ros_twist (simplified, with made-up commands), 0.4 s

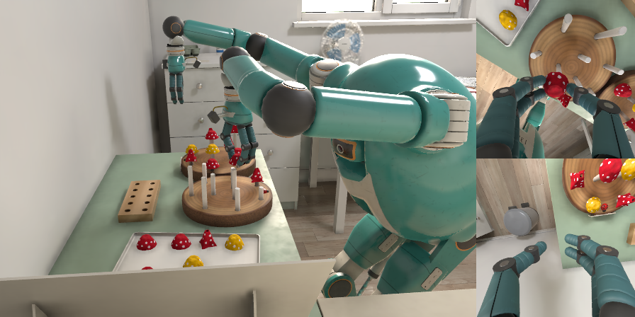R 506 -526 203, -1 0 -100, 29 96 0, 28, tips 0 -23 146, 12 22 146, -12 22 146. L 426 -51 152, -1 2 -100, 38 -93 -2, 31, tips 0 25 145, 12 -23 147, -12 -23 147. Base. Camera 677 874 528, -24 -90 -37, -96 27 -1

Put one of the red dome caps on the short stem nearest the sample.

right_twist: {linear: {x: 0.000, y: 0.000, z: 0.000}, angular: {x: 0.00, y: 0.00, z: 0.00}}
right_gripper: {position: 0.028}
right_thumb: {thumb_x: 0.000, thumb_y: 0.000, thumb_z: 0.000}
right_index: {index_x: 0.000, index_y: 0.000, index_z: 0.000}
right_middle: {middle_x: 0.000, middle_y: 0.000, middle_z: 0.000}
left_twist: {linear: {x: -0.082, y: -0.259, z: 0.033}, angular: {x: 0.00, y: -0.02, z: 0.00}}
left_gripper: {position: 0.016}
left_thumb: {thumb_x: 0.000, thumb_y: 0.000, thumb_z: 0.000}
left_index: {index_x: 0.000, index_y: 0.000, index_z: 0.000}
left_middle: {middle_x: 0.000, middle_y: 0.000, middle_z: 0.000}
cmd_vel: {linear: {x: 0.000, y: 0.000}, angular: {z: 0.000}}
